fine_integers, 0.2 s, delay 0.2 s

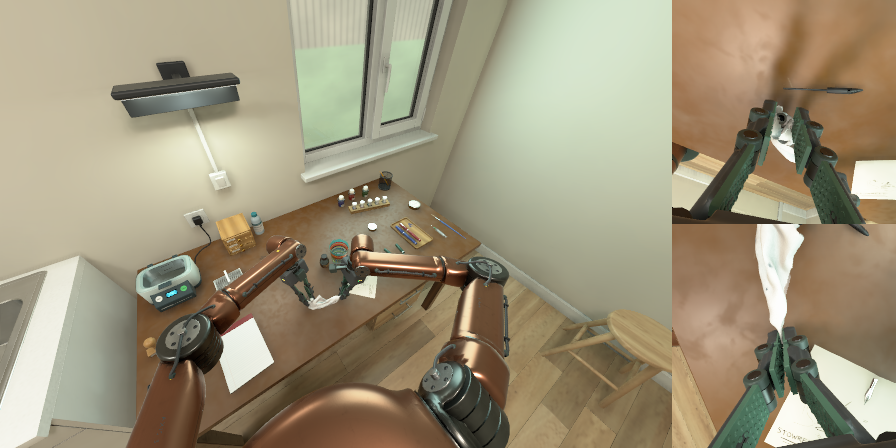R 500 -307 788, 2 25 -97, 100 -8 0, 1. L 561 -179 786, -36 -13 -93, 34 -94 0, 20. Camera 135 -44 1625, 61 -38 -70, -53 -85 0
50003,-30706,78758,-21802,-20072,-2777,147,56068,-17906,78627,29761,5194,-5835,2002

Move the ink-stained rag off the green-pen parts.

49999,-30718,78759,-21813,-20072,-2774,109,56019,-17976,78662,29759,5204,-5841,587
